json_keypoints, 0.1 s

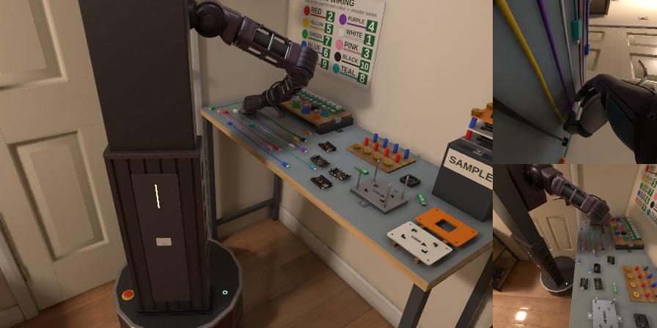R 374 -289 807, 72 25 -64, -32 95 1, 11, tips 14 23 90, 14 56 92, 5 36 63, -8 34 55, -18 33 50. Base. Camera -1053 -221 1446, 85 -4 -53, -4 -100 1
{"arm": {"points": [287.0, -318.7, 883.9, 378.8, -303.3, 806.5, 369.0, -274.2, 806.8], "thumb": [13.9, 22.9, 90.1], "index": [14.5, 56.3, 91.6], "middle": [5.1, 36.2, 62.8], "ring": [-8.2, 33.9, 55.4], "little": [-18.3, 33.1, 50.0]}, "base": [0.0, 0.0, 0.000]}

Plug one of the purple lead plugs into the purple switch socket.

{"arm": {"points": [286.5, -318.6, 879.6, 378.2, -303.2, 802.2, 368.5, -274.5, 802.4], "thumb": [13.9, 22.8, 90.2], "index": [13.7, 56.2, 91.7], "middle": [5.1, 36.2, 62.9], "ring": [-8.2, 33.9, 55.9], "little": [-18.0, 33.2, 50.6]}}
